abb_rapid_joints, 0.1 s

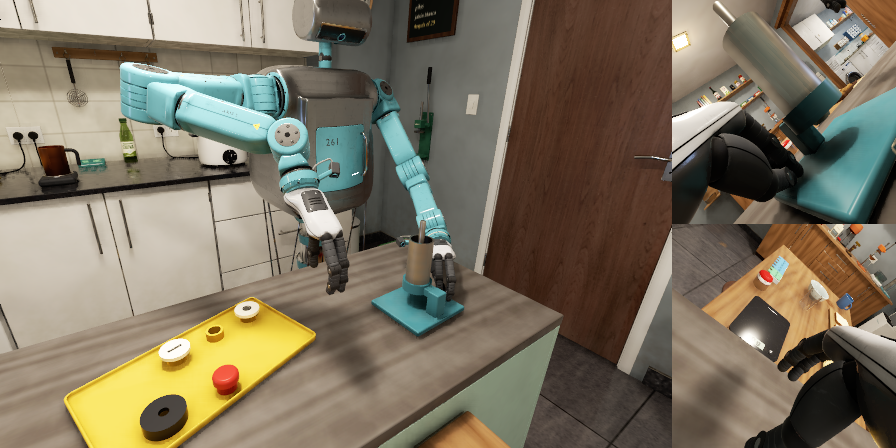R joints 105 74 -115 110 51 -56 70, 500 -403 161, 0 0 -100, 95 -31 0, 74, tips 15 2 125, 24 91 125, 7 91 125. L joints 41 1 -59 58 7 -4 25, 570 -118 26, 44 -44 -78, -55 55 -62, 0, tips 13 -48 122, 22 -51 126, 4 -51 127. Torso joints 347. Base. Camera 868 -727 437, -67 64 -36, 69 73 1
T_ROB_R: MoveAbsJ [105.0,73.7,-114.8,110.4,51.1,-56.3,70.2], vmax, fine, tool0;
T_ROB_R: g_MoveTo 74.1;
T_ROB_R: Set_thumb [15.4,2.2,124.8];
T_ROB_R: Set_index [24.0,91.3,125.4];
T_ROB_R: Set_middle [6.5,91.2,125.4];
T_ROB_L: MoveAbsJ [41.4,1.1,-59.1,57.8,7.1,-3.9,24.7], vmax, fine, tool0;
T_ROB_L: g_MoveTo 0.0;
T_ROB_L: Set_thumb [13.1,-48.0,122.0];
T_ROB_L: Set_index [21.9,-50.6,125.7];
T_ROB_L: Set_middle [3.6,-51.0,126.6];
Set_torso [346.7];
Set_base [0.0,0.0,0.0];

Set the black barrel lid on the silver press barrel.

T_ROB_R: MoveAbsJ [102.0,77.0,-114.6,106.1,49.2,-55.3,72.3], vmax, fine, tool0;
T_ROB_R: g_MoveTo 74.0;
T_ROB_R: Set_thumb [15.5,2.3,124.9];
T_ROB_R: Set_index [23.9,91.6,125.3];
T_ROB_R: Set_middle [6.5,91.0,125.5];
T_ROB_L: MoveAbsJ [41.5,0.9,-59.4,56.5,7.2,-3.5,24.8], vmax, fine, tool0;
T_ROB_L: Set_thumb [15.9,-47.1,122.6];
T_ROB_L: Set_index [20.5,-43.1,122.9];
T_ROB_L: Set_middle [4.2,-46.3,124.4];
Set_base [-0.1,-0.1,0.0];
